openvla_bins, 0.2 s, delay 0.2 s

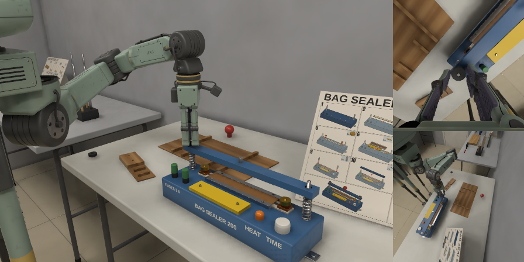R -15 14 870, 4 94 33, -8 34 -94, 36. Base. Camera 462, -4 -94 -33

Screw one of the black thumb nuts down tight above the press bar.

128 128 128 125 52 101 77 128 128 128
